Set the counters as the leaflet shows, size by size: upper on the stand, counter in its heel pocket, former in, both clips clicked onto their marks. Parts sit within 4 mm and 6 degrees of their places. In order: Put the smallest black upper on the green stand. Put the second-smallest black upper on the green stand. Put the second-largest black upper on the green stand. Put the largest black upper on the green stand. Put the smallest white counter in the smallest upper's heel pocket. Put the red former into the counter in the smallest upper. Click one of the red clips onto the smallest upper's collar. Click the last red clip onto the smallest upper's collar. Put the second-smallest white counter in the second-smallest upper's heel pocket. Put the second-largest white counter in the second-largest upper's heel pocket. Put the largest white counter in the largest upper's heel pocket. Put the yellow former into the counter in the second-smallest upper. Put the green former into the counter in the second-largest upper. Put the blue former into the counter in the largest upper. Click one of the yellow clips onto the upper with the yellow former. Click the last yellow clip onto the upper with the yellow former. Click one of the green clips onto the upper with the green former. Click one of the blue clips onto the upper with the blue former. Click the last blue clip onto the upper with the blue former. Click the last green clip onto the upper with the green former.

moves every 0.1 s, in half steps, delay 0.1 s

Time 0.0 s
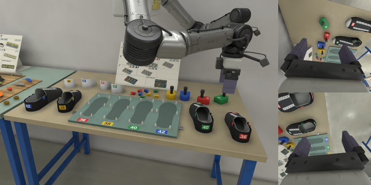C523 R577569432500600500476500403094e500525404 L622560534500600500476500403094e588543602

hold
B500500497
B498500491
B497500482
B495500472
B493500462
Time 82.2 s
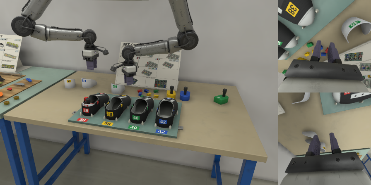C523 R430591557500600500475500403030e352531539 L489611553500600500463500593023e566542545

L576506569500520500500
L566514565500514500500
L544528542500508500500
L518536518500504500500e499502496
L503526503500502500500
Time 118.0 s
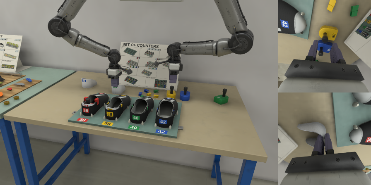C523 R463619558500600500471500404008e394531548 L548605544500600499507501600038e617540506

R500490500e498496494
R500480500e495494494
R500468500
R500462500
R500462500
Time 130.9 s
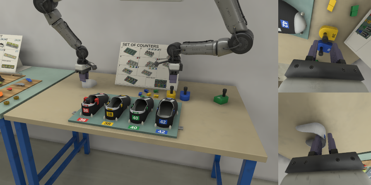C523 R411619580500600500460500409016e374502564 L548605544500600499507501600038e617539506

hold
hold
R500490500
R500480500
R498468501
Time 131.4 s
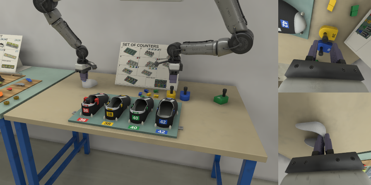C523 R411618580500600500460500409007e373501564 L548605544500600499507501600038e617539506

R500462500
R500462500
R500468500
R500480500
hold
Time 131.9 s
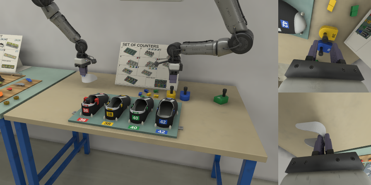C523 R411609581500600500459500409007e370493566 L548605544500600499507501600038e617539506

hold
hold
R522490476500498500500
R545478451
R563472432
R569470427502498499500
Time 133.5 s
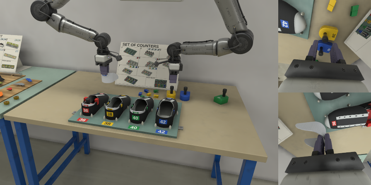C523 R454593535501600503467503406007e379514543 L548605544500600499507501600038e617539506

R573486419503494497500
R574488420504494499500
R576490419503492500500
R576490419502492499500
R573492419503494497500
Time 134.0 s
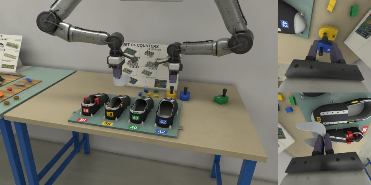C523 R476589512502600506474507404007e397529518 L548605544500600499507501600038e617540506

R573494419503494497500e570520422
R576496419502494499500e573514422
R576496419502494499500
R574500420502496499500
R573502419502496499500
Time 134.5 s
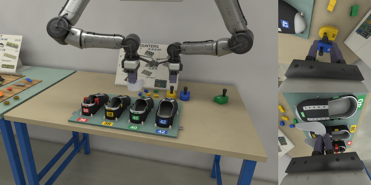C523 R495588492503600509479510403007e416533500 L548605544500600499507501600038e617539506

R574506420502496499500
R576508419502496499500
R574512420
R573516419500498500500
R568526423500498500500
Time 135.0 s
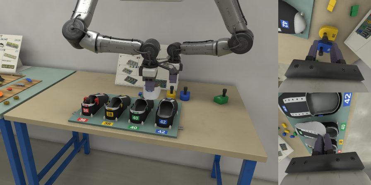C523 R513590473503599511482512402007e434533489 L548605544500600499507501600038e617539506

R563534430
R545542454499498498500
R523542475
R505530493
hold
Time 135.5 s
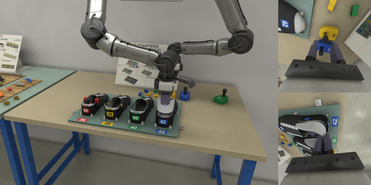C523 R527600458503599512484512402007e454532484 L548605544500600499507501600038e617539506

hold
hold
R500500500
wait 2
R497506500
R497510500501502502500
R496512498
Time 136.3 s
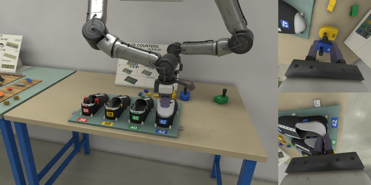C523 R527601458503599511483512402007e454532485 L548605544500600499507501600038e617539506

R497510497
R497510497
R500510497
R500510500
R501510502
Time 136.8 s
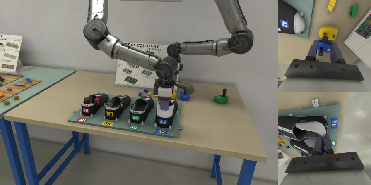C523 R526604457502599512483512402007e455533485 L548605544500600499507501600038e617539506

R501510504497500500500
R501508504493500501500
R500506503
hold
R500500500
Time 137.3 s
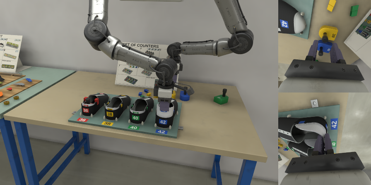C523 R527606458502600509482509402007e455534486 L548605544500600499507501600038e617539506

hold
hold
R500508503491500502500
R502516506485500505500
R502524509487500503500
R503526503493500501500
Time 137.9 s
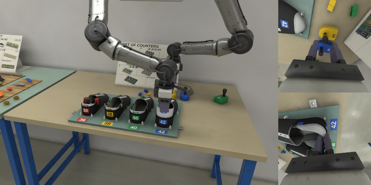C523 R527609459500600501483501402007e456535488 L548605544500600499507500600038e617539506

R499530498
R499530498
R500522500
R500512500
R500506500
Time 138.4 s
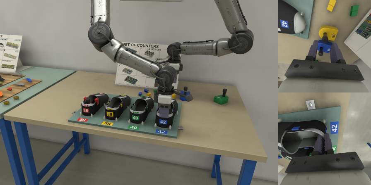C523 R527615459500600500483500402007e458536490 L548605544500600499507501600038e617539506

R500502500
hold
hold
R500500500500500500515
hold
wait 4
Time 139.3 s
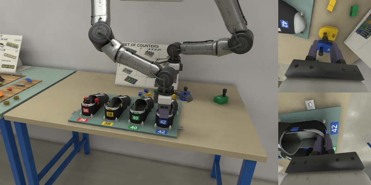C523 R527615459500600500483500402019e459536490 L548605544500600499507501600038e617539506

hold
hold
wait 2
R498478501e488492489 L498526501
R494454505502504499505e471490485 L500552503
R475436517504510499500e442494491 L497556503
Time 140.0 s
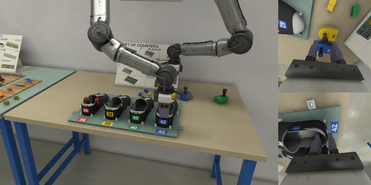C523 R527610459501600500482500402022e456535488 L548610545500600499507501600038e616540506

R455432536509518498500e422500504 L498542501503500500462
R438434551513526497500 L498522501
R430438557516534497500
R427444560520542493500
R429446561522550489500
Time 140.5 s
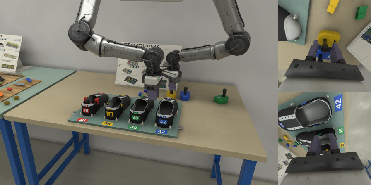C523 R511594471506599511458512410027e433536493 L548616545500600501507499600029e614541506

R429450561524558485500
R430450560524562482500
R433454557523566478500
R436456555520566475500
R438458553519566473500
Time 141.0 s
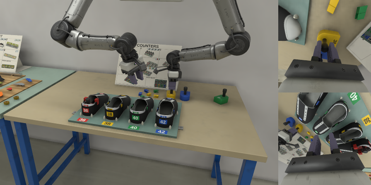C523 R495582485529594520425535445027e412536511 L547616545500600500507500600020e614541506

R437456552515566471500 L501498502
R432454553511566470500 L500490500
R428454554506562471500e407426631 L500480500
R426452555503554473500 L500468500
R424452555499546477500 L500460500
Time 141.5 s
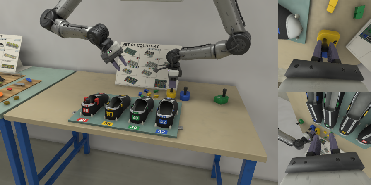C523 R476568499561579501421561499027e383521548 L547612545500600501507499600020e615541506

R424454555500538482500 L500460500
R424456555498530486500 L500468500e506496495
R434462546498522489500 L502482499e500498494
R449472536499516493500 L500494500
R472484519
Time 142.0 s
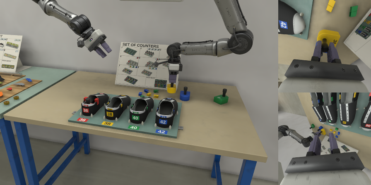C523 R458558512568571484431570517027e368490564 L547606545500600500507500600020e617540505

hold
hold
hold
L500498500
hold
L485494492
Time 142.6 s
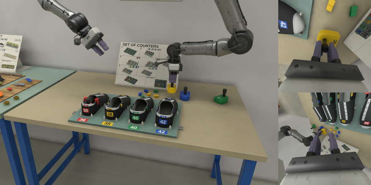C523 R457557513568571483431570518027e367487564 L548605545500600500507499600020e617540506

L458482478
L431474462500502500500
L416470451
L411470442500504500500
L409470441498504501500e427524465
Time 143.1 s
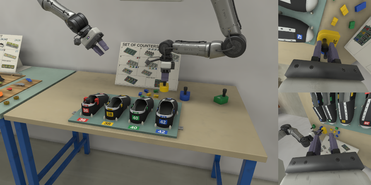C523 R457557513568571483431570518027e367487564 L531599535500600501509499600020e605545501

L411472437498506501500
L411474434500506500500
L411478434500508500500
L413480433498508501500
L414480431498508501500
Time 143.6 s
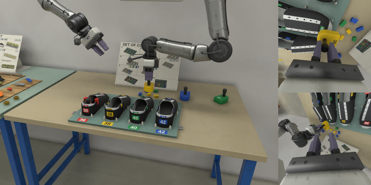C523 R457557513568571483431570518027e367487564 L510594519500600500515500599020e589549493

L416482430500508500500
L413484430500508500500
L413486427500508500500
L413488427500506500500
L416492427498504501500
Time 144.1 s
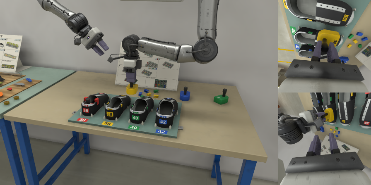C523 R457557513568571483431570518027e367487564 L485589498500600500522500598020e565547481

L419498427498504501500
L422508427
L436520441500502500500
L463534466
L487532488
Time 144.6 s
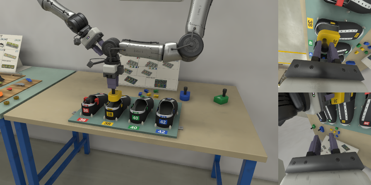C523 R457557513568571483431570518027e367487564 L468593482500600500524500597020e549542476

L500518497
hold
hold
hold
hold
L498510501
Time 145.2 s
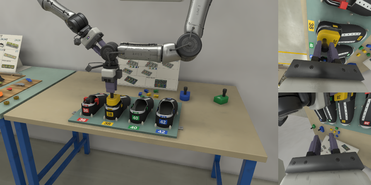C523 R457557513568571483431570518027e367487564 L468595481500600500524500597020e549543476

L498518501
L498524501
L500526500
L499530498
L500528500
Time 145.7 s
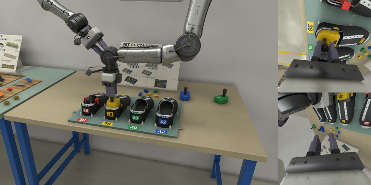C523 R457557513568571483431570518027e367487564 L468602481500600500524500597020e548543478

L500518500e496498498
L500506500
hold
hold
hold
hold
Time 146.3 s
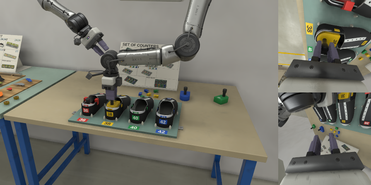C523 R457557513568571483431570518027e367487564 L468604482500600500524500597020e548543478

hold
hold
L499498498
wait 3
L500516500
L500530500
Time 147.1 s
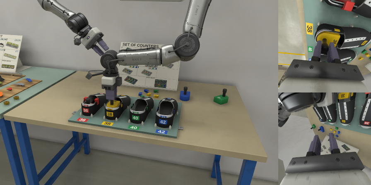C523 R457557513568571483431570518027e367487564 L467604481500600500524500597020e548543477

L498536501
L500530503
L501522502
L500514500
hold
